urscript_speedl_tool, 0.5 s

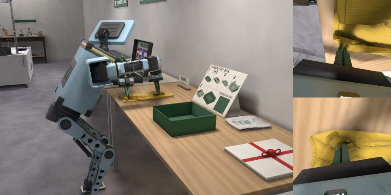R 84 548 2139, 19 94 -27, -77 -3 -64, 3. L -143 547 2009, 16 85 -50, 93 4 37, 3. Base. Camera 1404, 0 27 96, 100 1 0

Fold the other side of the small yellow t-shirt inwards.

speedl(in_tool([-0.055, -0.018, 0.020, 0.00, 0.05, -0.12]), a=5) # right
rq_move(251) # right
speedl(in_tool([0.021, 0.001, -0.004, 0.00, 0.00, 0.00]), a=5) # left
rq_move(251) # left
set_base([0.000, 0.000, 0.000])
